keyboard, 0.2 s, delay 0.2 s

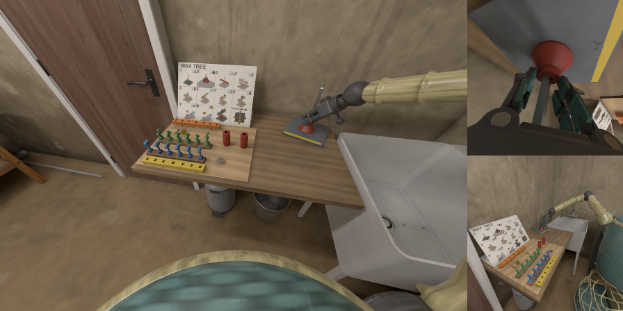R 380 403 693, -28 77 58, -90 0 -43, 41. Base. Camera 477, 0 69 72, 100 0 0

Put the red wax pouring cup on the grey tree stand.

> z15
